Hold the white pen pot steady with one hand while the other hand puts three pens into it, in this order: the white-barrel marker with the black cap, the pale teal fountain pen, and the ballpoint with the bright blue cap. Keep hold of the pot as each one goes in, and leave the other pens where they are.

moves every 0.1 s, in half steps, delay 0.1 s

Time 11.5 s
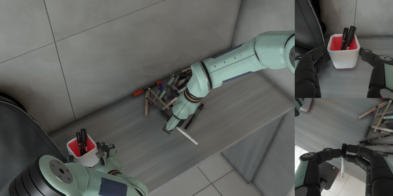C549 R523745433468594506552512584008t500484657i515515660m485515660e587616384 L451757409442541571578500563080t500553677i515450678m485450678e454654329

R461454487508482533500 Lt500495500i500503500m500503500
R464456487508482533500e577506527 Lt500489499i500507500m500507500
R464458489508484533500e570512527 Lt500483498i500509499m500509499
R467462489507486530500e565518531 Lt500485498i500510499m500510499
R467464489505486529500e565524536 L502500501t500484498i500512499m500512499
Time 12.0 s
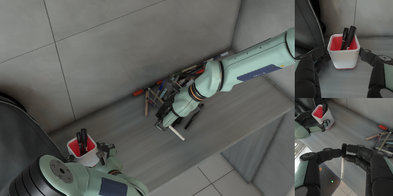C549 R513733429442581507534517592008t500484658i515515660m485515660e606615389 L451757409442541571578500563077t500551677i515451678m485451678e454654329

R469464490505486529500e563532539 L505500503500502500500t500485498
R468466492506486528500e562540541 L508498503500506500500
R468466492508486529500e561548545 L508498503500510500500
R466464490507486530500e559556549 L510498504500514500500
R464462489507484530500e560566551 L511498505500518500500
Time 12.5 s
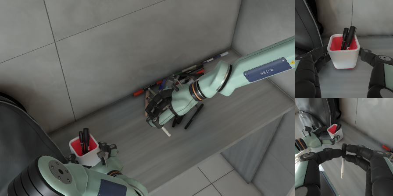C549 R504723427423564503518517597008t500484658i515515660m485515660e621623398 L453757410446541574581500559077t500551676i515451678m485451678e454654328

R461462487508484533500e562588560 L511500502500524500500
R450464485508484533500e554610569 L508500503500528500500
R440472484508484533500e534626573 L508500503501528498500
R431482483507484530500e510636570 L506500501501524498500
R426494480506488528500e488632561 L503500499500518500500
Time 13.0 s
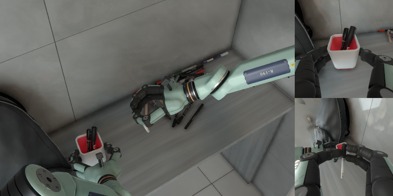C549 R490714423409541495499512599008t500484658i515515660m485515660e633645413 L456757411464541584592500540077t500551676i515451678m485451678e450652322

R417498474506488528500e469634554 L501500498500512500500
R408504471506486528500m500492495e450642549 L500500500
R406508472506488525500e439638537
R403506470507488526500e426624524
R404506469507488526500
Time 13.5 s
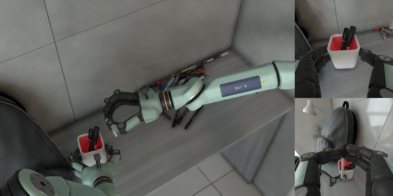C549 R468713416403520485486505599008t500484658i515515660m485514659e624677426 L457757411470541586594500533077t500551676i515451678m485451678e448651319

R434506478503492518500
R474504489
hold
hold
R498502499
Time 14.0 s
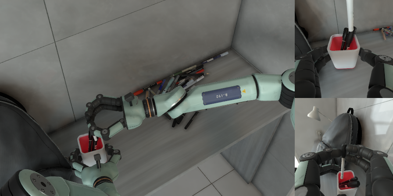C549 R457714413402511481481501598008t500484658i515515660m485514659e613692427 L457757411470541586594500533077t500551676i515451678m485451678e448651319

hold
hold
hold
R504510505497510501500
R507522511492522502500
R510528518489526503500e521638485
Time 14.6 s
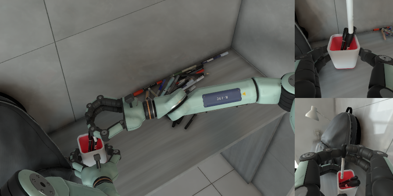C549 R457715413402510486486502599008t500484658i515515660m485514659e614696427 L456757411470541586594500533077t500551676i515451678m485451678e448651319

R510528518491524504500e512626477
R509532512491520504500e508612472
R507540507493516503500e502596471
R506544501496510502500e504572474
R503546495e504554479
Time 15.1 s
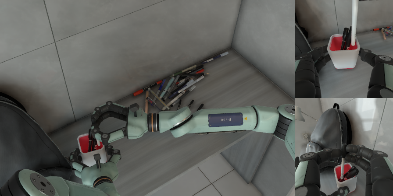C549 R460725417400507503504510599008t500484658i515515660m485514659e617727422 L456757411470541586594500533077t500551676i515451678m485451678e448651319

R503546495e502542482
R502542497
R503538495
R503536495
R502534497
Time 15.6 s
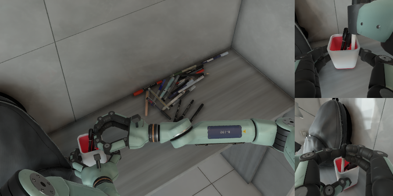C549 R460736416400507504505511599008t500484658i515515660m485514659e618738417 L456757411470541586594500533077t500551676i515451678m485451678e448651319

R502530497
R502520497
hold
R500500500
hold
Rt500504499i500494497m500495497
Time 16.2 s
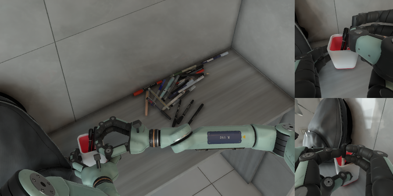C549 R461741416400507504505511599008t500484658i515515660m485514659e619742415 L456757411470541586594500533077t500551676i515451678m485451678e448651319

Rt500501499i500498499m500498499
Rt500500499i500501500m500501500
Rt500500499
Rt500500499i500501500m500501500
Rt500499500i500501500m500501500
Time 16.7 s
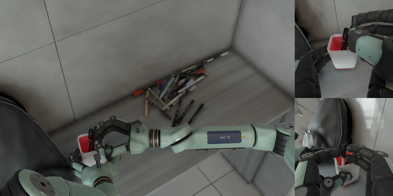C549 R461741415400507504505511599011t500482658i515516660m485516660e619742415 L456757411470541586594500533077t500551676i515451678m485451678e448651319

Rt500497500i500503500m500503500
Rt500494501i500506500m500506500
Rt500495501i500505500m500505500
Rt500498500i500503500
hold
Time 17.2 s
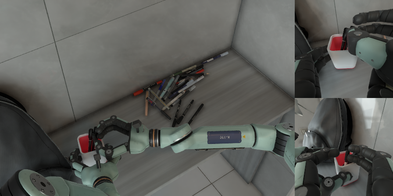C549 R461741415400507504505511599022t500477659i515521660m485521660e619742415 L456757411470541586594500533077t500551676i515451678m485451678e448651319

hold
hold
Rt500500501
hold
hold
